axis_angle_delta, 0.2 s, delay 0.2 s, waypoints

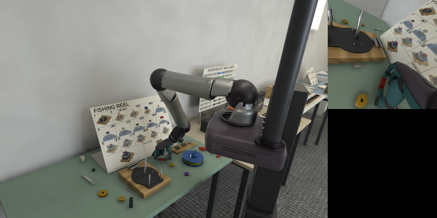R 424 -129 14, -4 9 -100, 90 43 0, 19, tips 17 23 107, 17 69 108, 6 44 64, -10 41 57, -21 41 52. Base. Camera 17 857 732, 36 -86 -35, -91 -41 6

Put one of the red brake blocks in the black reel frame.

position: -0.1 5.3 3.0; rotation: 0.01 -0.02 -1.00 18.3; gripper: 0.5; thumb: 0.0 0.5 -0.2; index: 0.1 -0.6 -0.2; middle: 0.0 0.1 -0.2; ring: 0.0 0.3 -0.2; little: 0.0 0.0 0.0
base: 0.0 0.0 0.0
